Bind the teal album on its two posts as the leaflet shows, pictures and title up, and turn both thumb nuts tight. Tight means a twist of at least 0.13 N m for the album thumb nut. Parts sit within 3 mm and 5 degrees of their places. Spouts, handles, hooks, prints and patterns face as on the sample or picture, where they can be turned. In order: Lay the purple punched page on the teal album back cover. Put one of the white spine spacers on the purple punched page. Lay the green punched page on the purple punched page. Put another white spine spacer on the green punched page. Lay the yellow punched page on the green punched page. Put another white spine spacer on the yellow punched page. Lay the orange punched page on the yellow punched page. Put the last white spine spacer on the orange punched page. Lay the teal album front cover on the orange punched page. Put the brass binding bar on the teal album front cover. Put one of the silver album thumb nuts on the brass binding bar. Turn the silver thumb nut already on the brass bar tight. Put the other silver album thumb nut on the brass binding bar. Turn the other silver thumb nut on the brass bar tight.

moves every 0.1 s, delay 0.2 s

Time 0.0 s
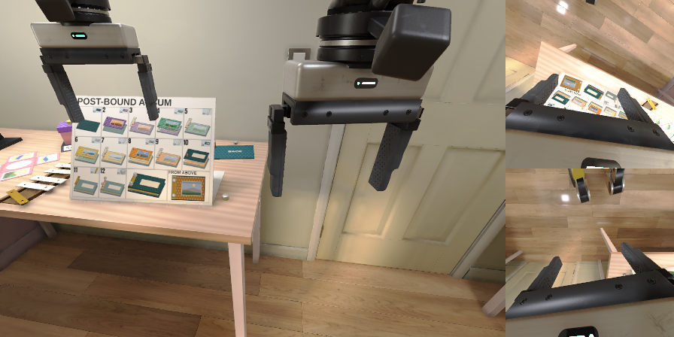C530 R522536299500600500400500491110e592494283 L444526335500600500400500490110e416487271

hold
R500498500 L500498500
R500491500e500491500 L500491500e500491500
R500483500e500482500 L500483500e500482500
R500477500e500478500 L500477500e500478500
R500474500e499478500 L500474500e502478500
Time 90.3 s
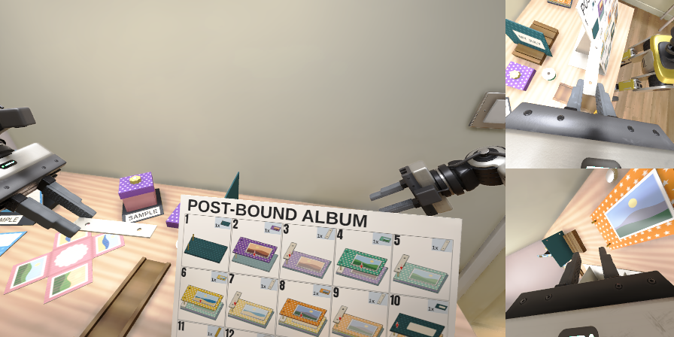C530 R576585354431568525558572462034e622538268 L437557309567574497495500400023e375546248

R459471502488498492500 L539478518501486505500
R459472501488498492500 L546490520501483506500
R459472502488498491500 L548496521501482506500
R458471502488498491500 L547500521502482506500
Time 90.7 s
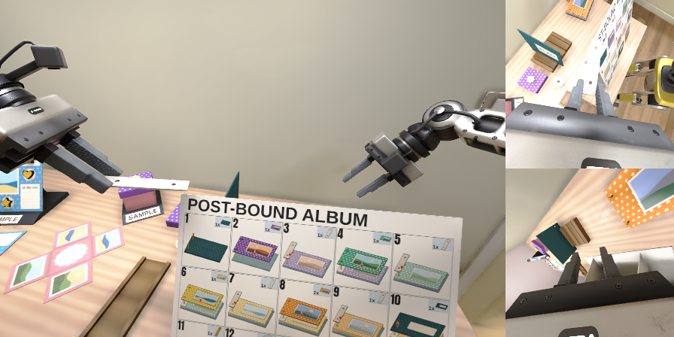C530 R558572355441580510568556453037e615529279 L452543316561579509513501401023e380539261

R458470502488498491500 L546505520502482506500
R459471501489498492500 L546508520501482506500
R460472501489498492500 L547509520501483506500
R467476501491498493500 L547508520502483506500
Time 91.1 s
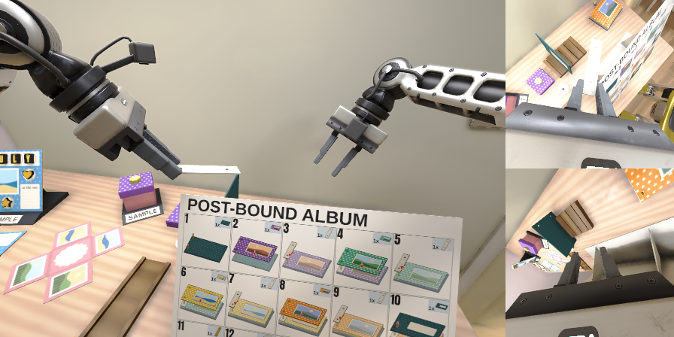C530 R540559356452588493576537447037e599520293 L472544324549584525538505408023e391534275

R476483501494499495500 L546508520502482507500
R487491500496499497500 L546509520501482507500
R495496500 L546509520501482506500
L545509519502482506500
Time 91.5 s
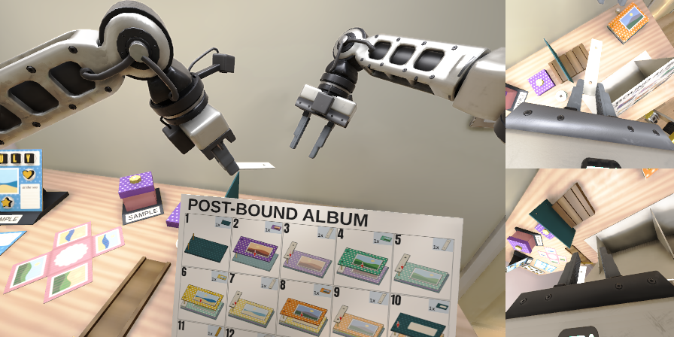C530 R527550356461590481580523445037e579514301 L493547333532587537560512421023e410527288

L544508518502483506500
L537507516501486505500
L525505511500490504500
L513503507500494502500
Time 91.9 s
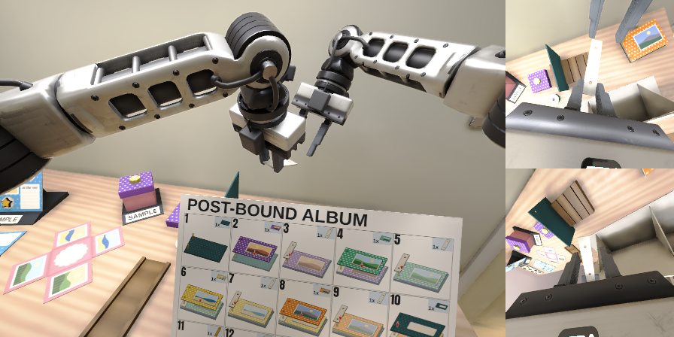C530 R526550356462590480580522445037e576513302 L512550341513588545576520439023e435521296

L505502503
hold
L499501500500500500500
hold
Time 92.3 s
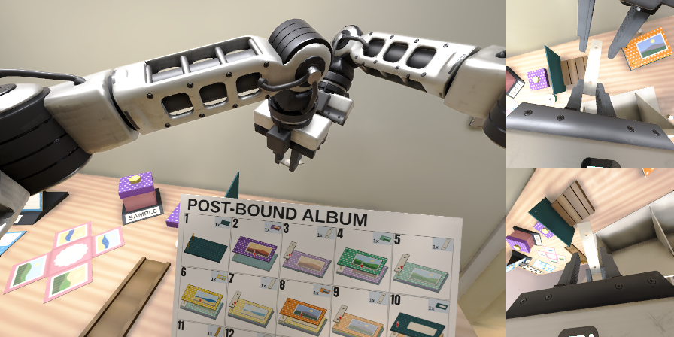C530 R526550356461590480580522445037e576513302 L518551343507589546580522445023e447519296

R499505499 L500500500
R496512498
R494516497e504501499
R494515497501501500500e505501500
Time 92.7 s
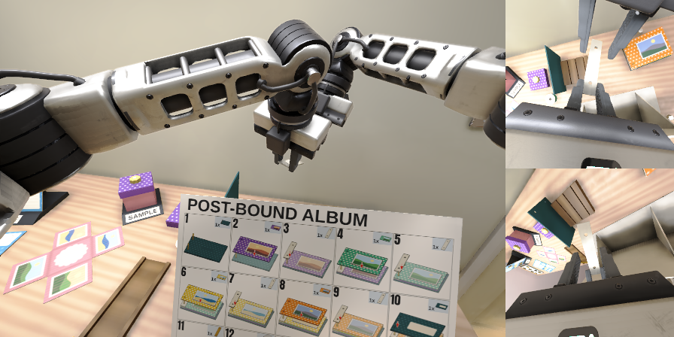C530 R526551356461590480580522445037e577514302 L517552343507589546580522445023e447519296

R496510498
R498505499500500500500
hold
hold
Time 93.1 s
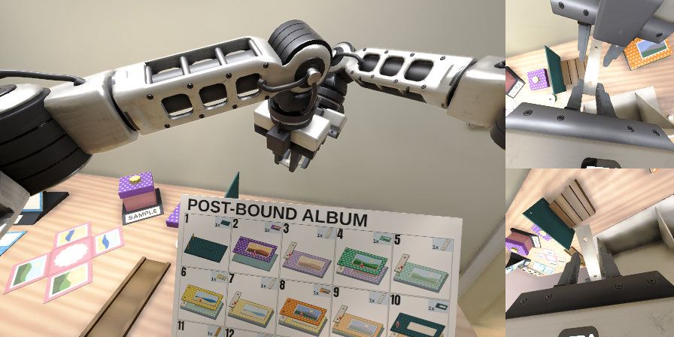C530 R524557355461590481580523445037e579515302 L517552343507589546580522445023e447519296

hold
R501500500500500500482
hold
hold
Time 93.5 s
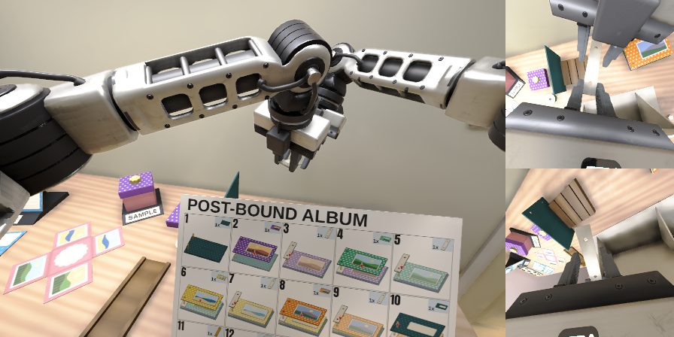C530 R524557354461590481580523445036e579515302 L517552343507589546580522445023e447519296

hold
R500500500500500500496
hold
hold
L500500500500500500513
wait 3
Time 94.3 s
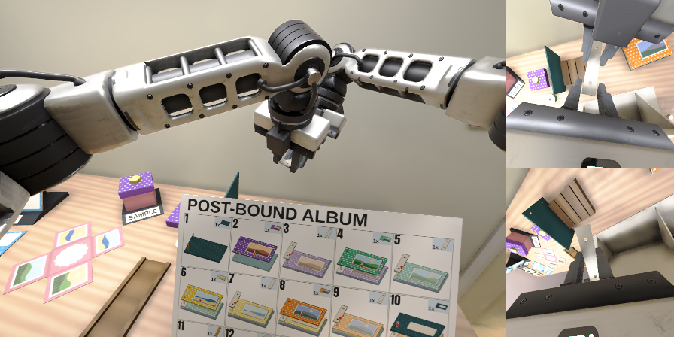C530 R524557354461590481580523445023e579515302 L517552343507589546580522444036e447519296

R502504502501499499500 L497497498500499500500
R507512506501498498500 L493493494499498500500
R514523507503495497500 L484499496497495499500
R522534505505491494500 L473515505494491499500
R527539503507488492500 L466528511491488499500
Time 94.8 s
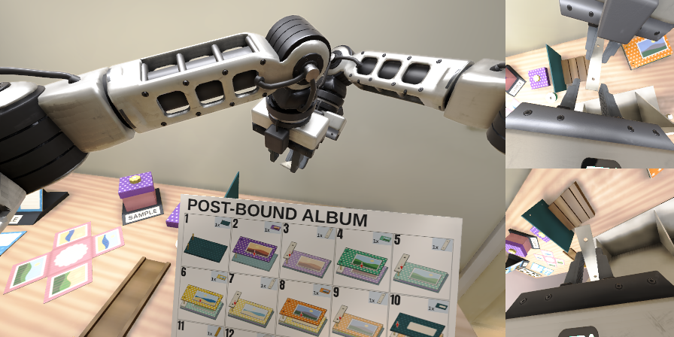C530 R525559356463591481581522446023e578516302 L516550342507589545581522446036e446518296

R529540503507487492500 L464532513490487499500
R529541503507487492500 L464531513491487499500
R529541504507488492500 L464530513491488499500
R528540504507488492500 L464529513492488499486
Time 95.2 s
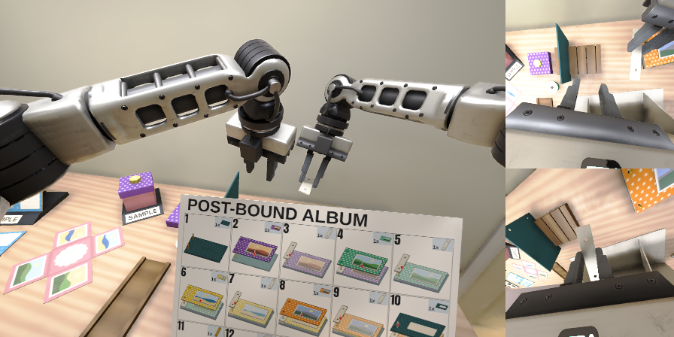C530 R536575357475596485591517462023e583521302 L503560345502593535589515457036e438524297

R528539504508487492500 L466528513492488499500
R528539503507488492500 L472524510493490499500
R527537504507489493500e508507497 L481516507495493499500
R522531503506490494500e506506498 L489508504498496500500
